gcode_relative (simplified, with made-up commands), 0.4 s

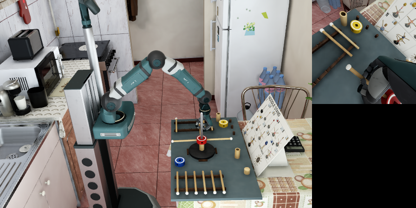R 535 111 92, -60 -1 -80, 80 2 -60, 0, tips 17 37 106, 19 54 108, 7 45 63. Base. Camera 532 -1474 1192, -13 86 -50, 99 11 -8

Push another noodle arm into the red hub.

G91 G1 X0.6 Y-8.2 Z0.9
M100 (base) 0.0 0.0 0.2
